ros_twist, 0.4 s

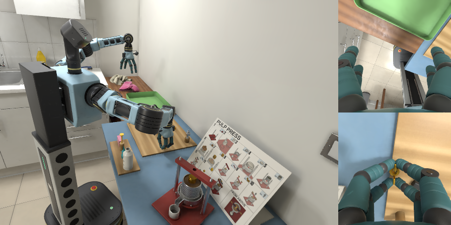R 341 -386 847, 0 0 -100, 27 96 0, 0, tips 19 -6 131, 19 8 131, -19 6 130, -19 -9 130. L 537 198 1131, 0 0 -100, 0 -100 0, 112, tips 19 66 131, 19 -66 131, -19 -66 131, -19 66 131. Base. Camera -354 -947 1508, 70 56 -45, 66 -75 10

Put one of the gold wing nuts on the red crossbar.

right_twist: {linear: {x: -0.102, y: -0.207, z: 0.159}, angular: {x: 0.00, y: -0.01, z: 0.03}}
right_gripper: {position: 0.000}
right_thumb: {thumb_x: 0.000, thumb_y: 0.000, thumb_z: 0.000}
right_index: {index_x: 0.000, index_y: 0.000, index_z: 0.000}
right_middle: {middle_x: 0.000, middle_y: 0.000, middle_z: 0.000}
right_ring: {ring_x: 0.000, ring_y: 0.000, ring_z: 0.000}
left_twist: {linear: {x: 0.000, y: 0.000, z: 0.000}, angular: {x: 0.00, y: 0.00, z: 0.00}}
left_gripper: {position: 0.112}
left_thumb: {thumb_x: 0.000, thumb_y: 0.000, thumb_z: 0.000}
left_index: {index_x: 0.000, index_y: 0.000, index_z: 0.000}
left_middle: {middle_x: 0.000, middle_y: 0.000, middle_z: 0.000}
left_ring: {ring_x: 0.000, ring_y: 0.000, ring_z: 0.000}
cmd_vel: {linear: {x: 0.000, y: 0.000}, angular: {z: 0.000}}
